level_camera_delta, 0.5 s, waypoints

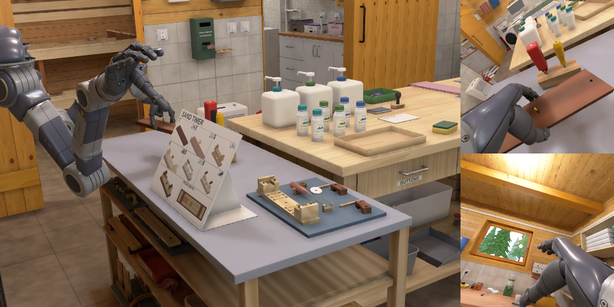R -140 175 1006, 74 28 -62, 0 -91 -41, 96, tips 15 -12 123, 21 106 124, 4 106 125, -13 107 122, -28 104 102. L -291 535 2069, 9 99 -10, -75 0 -67, 65, tips 16 -11 124, 23 -92 127, 6 -90 125, -10 -42 56, -22 -42 51. Base. Camera 1494, -1 31 95, 100 5 0

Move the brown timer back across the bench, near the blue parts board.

R500500500 L506354448500506500485t500480497i500503501m500517497r500500500l501501501
